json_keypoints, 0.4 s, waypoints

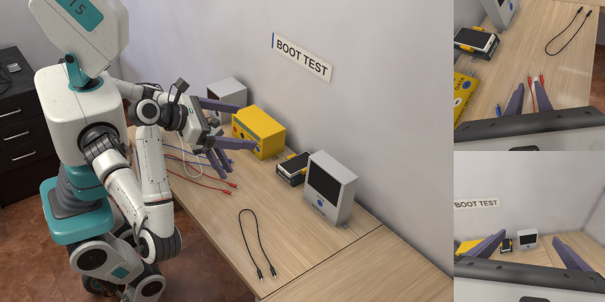R 374 -403 430, 92 -10 -38, -16 -98 -12, 128. L 443 -167 53, 29 -44 -85, -83 -55 0, 28. Base. Camera -68 -1217 1109, 34 69 -63, 90 -44 0
{"right": {"points": [264.0, -391.5, 475.7, 385.6, -330.8, 438.5, 362.7, -475.9, 420.9]}, "left": {"points": [408.3, -114.6, 155.0, 422.6, -180.2, 52.7, 462.8, -153.6, 52.6]}, "base": [0.0, 0.0, 0.000]}

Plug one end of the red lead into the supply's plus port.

{"right": {"points": [264.0, -391.4, 475.7, 385.6, -330.7, 438.5, 362.7, -475.8, 420.9]}, "left": {"points": [420.4, -134.0, 117.2, 434.6, -199.7, 14.9, 474.8, -173.2, 14.8]}, "base": [-0.1, 0.0, 0.000]}
